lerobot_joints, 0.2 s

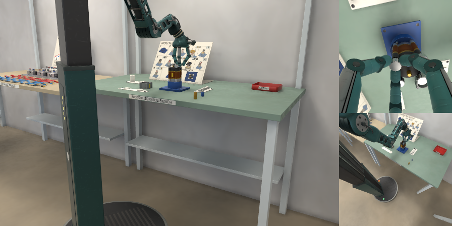R joints -40 33 74 -29 -79 -133, 516 291 1001, 0 0 -100, -99 16 0, 16, tips 0 -16 151, 14 8 151, -14 8 151. Torso joints 826. Base. Camera -300 -1185 1166, 43 86 -26, 89 -45 0
{"j1.pos": -39.5, "j2.pos": 32.6, "j3.pos": 73.7, "j4.pos": -29.3, "j5.pos": -78.9, "j6.pos": -132.9, "grip.pos": 11, "thumb_x.pos": 0.0, "thumb_y.pos": -16.3, "thumb_z.pos": 151.2, "index_x.pos": 14.0, "index_y.pos": 8.1, "index_z.pos": 151.4, "middle_x.pos": -14.2, "middle_y.pos": 8.2, "middle_z.pos": 151.2, "t1.pos": 826.4, "forward.pos": 0.0, "left.pos": 0.0, "turn_left.pos": 0.0}

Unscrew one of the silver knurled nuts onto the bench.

{"j1.pos": -36.0, "j2.pos": 29.1, "j3.pos": 79.9, "j4.pos": -11.4, "j5.pos": -70.6, "j6.pos": -163.2, "grip.pos": 1, "thumb_x.pos": 0.0, "thumb_y.pos": -6.7, "thumb_z.pos": 146.4, "index_x.pos": 0.2, "index_y.pos": 0.2, "index_z.pos": 143.6, "middle_x.pos": -1.3, "middle_y.pos": 1.3, "middle_z.pos": 144.2, "t1.pos": 826.4, "forward.pos": 0.0, "left.pos": 0.0, "turn_left.pos": 0.0}
